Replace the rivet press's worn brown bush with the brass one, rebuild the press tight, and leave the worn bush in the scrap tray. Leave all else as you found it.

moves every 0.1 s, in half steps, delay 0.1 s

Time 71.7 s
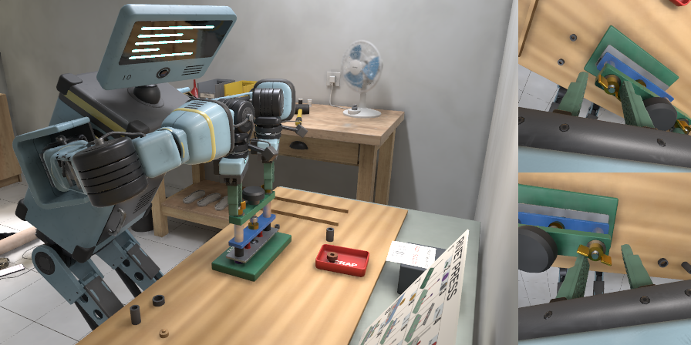C519 R488601478500600500489500401044e441555418 L506602516501600500488500401044e514558592

R505500497 L495500503
R493502504 L507502496
R489506510 L511506490
R491510512 L509510488
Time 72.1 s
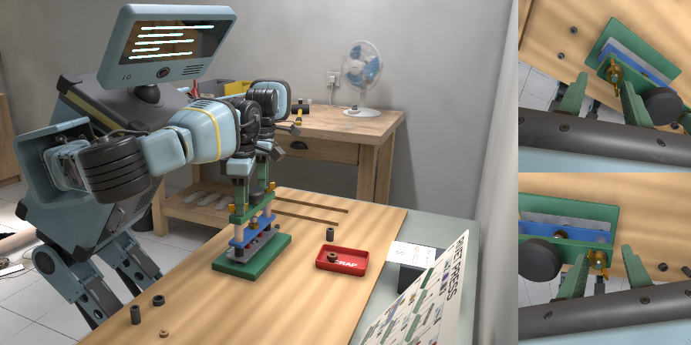C519 R490601478500600500488500401044e441555418 L503602516501600500487500401044e514558592

R493512512 L509512488
R493512511 L507512489
hold
R498502501 L501502498
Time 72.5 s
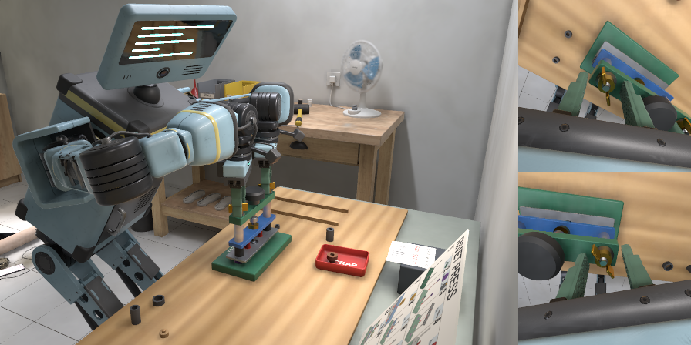C519 R489604480500600500488500401044e442556419 L505604513500600500487500401044e514559590

hold
hold
R500500500500500500460 L500500500500500500460
R500500500500500500460 L500500500500500500460
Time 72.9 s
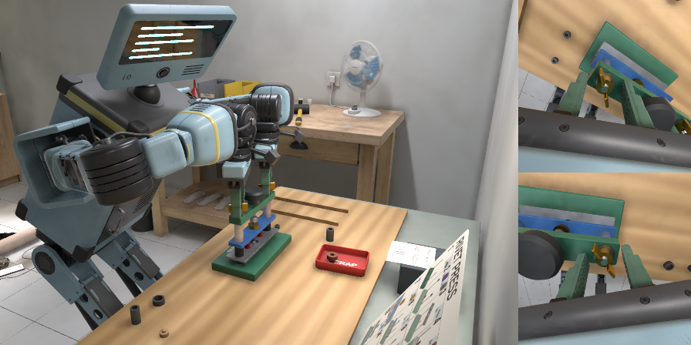C519 R488604481500600500488500401044e442556419 L505604513501600500487500401044e514559589

R500500500500500500463 L500500500500500500460
hold
hold
hold
